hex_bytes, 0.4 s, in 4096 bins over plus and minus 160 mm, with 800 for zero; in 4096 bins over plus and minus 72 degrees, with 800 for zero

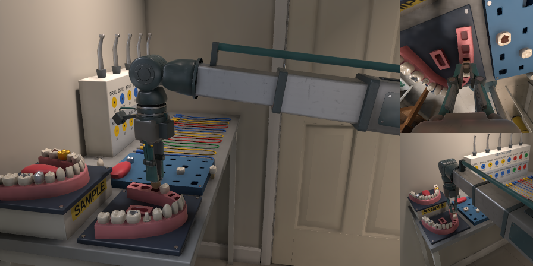R -105 309 690, 0 100 0, 44 0 90, 13. Base. Camera 1241, 0 30 96, 100 1 0

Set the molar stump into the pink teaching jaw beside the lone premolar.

7FF8019117F97F4800EDA800800800
